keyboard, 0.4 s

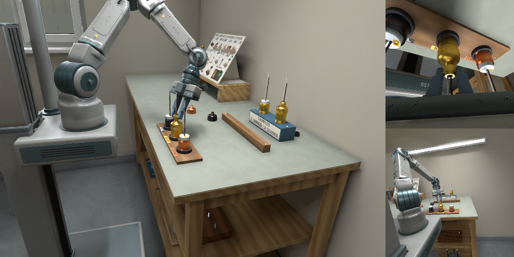R -52 323 894, -33 87 -37, 75 1 -66, 24. Base. Camera 432, 1 39 92, 100 -2 0

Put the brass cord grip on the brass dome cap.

> f6 x10
